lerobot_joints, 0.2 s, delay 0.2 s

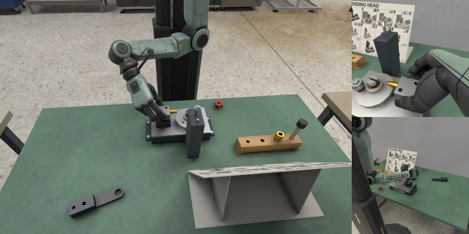R joints 66 -12 112 48 -102 -41, 333 -140 126, 3 53 -85, 100 -7 -1, 44, tips 18 24 149, 30 87 150, 8 88 150, -13 51 67. Torso joints 831. Base. Camera 875 -175 677, -67 11 -73, 15 99 2
{"j1.pos": 65.7, "j2.pos": -11.8, "j3.pos": 111.8, "j4.pos": 48.1, "j5.pos": -102.1, "j6.pos": -40.8, "grip.pos": 38, "thumb_x.pos": 18.5, "thumb_y.pos": 24.2, "thumb_z.pos": 148.6, "index_x.pos": 30.5, "index_y.pos": 87.1, "index_z.pos": 150.0, "middle_x.pos": 8.4, "middle_y.pos": 87.6, "middle_z.pos": 150.0, "ring_x.pos": -13.4, "ring_y.pos": 51.4, "ring_z.pos": 67.3, "t1.pos": 830.8, "forward.pos": 0.0, "left.pos": 0.0, "turn_left.pos": 0.0}

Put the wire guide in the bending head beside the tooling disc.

{"j1.pos": 65.7, "j2.pos": -11.9, "j3.pos": 111.2, "j4.pos": 48.0, "j5.pos": -101.7, "j6.pos": -41.3, "grip.pos": 25, "thumb_x.pos": 22.6, "thumb_y.pos": 52.3, "thumb_z.pos": 141.5, "index_x.pos": 28.9, "index_y.pos": 72.8, "index_z.pos": 146.7, "middle_x.pos": 7.9, "middle_y.pos": 74.3, "middle_z.pos": 146.2, "ring_x.pos": -13.4, "ring_y.pos": 50.6, "ring_z.pos": 67.8, "t1.pos": 831.0, "forward.pos": 0.0, "left.pos": 0.0, "turn_left.pos": 0.0}
